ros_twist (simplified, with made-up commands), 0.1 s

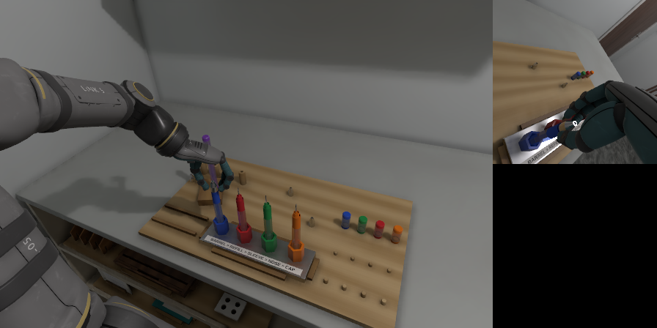R 400 94 960, 0 0 -100, 45 -89 0, 18, tips 13 24 105, 20 54 106, 5 55 106. Base. Camera 23 -215 1354, 69 42 -59, 46 -89 -9

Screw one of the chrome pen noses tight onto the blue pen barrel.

twist: {linear: {x: 0.000, y: 0.000, z: -0.006}, angular: {x: -0.01, y: 0.07, z: 1.38}}
gripper: {position: 0.018}
thumb: {thumb_x: 0.000, thumb_y: 0.000, thumb_z: 0.000}
index: {index_x: 0.000, index_y: 0.000, index_z: 0.000}
middle: {middle_x: 0.000, middle_y: 0.000, middle_z: 0.000}
cmd_vel: {linear: {x: 0.000, y: 0.000}, angular: {z: 0.00}}
